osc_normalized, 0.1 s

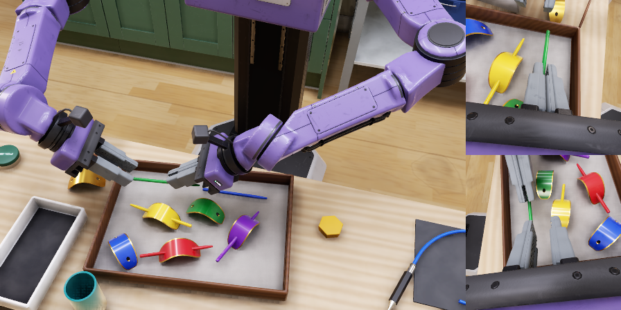R 627 -55 104, -17 72 -67, 97 24 0, 22. L 584 21 66, 20 -78 -59, -97 -24 0, 5. Camera 1045 309 768, -60 -23 -77, -35 94 0

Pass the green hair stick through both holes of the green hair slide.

[0.000, 0.000, 0.000, 0.000, 0.000, 0.000, 0.54, -0.001, -0.001, -0.052, 0.000, 0.000, 0.000, 1.00]
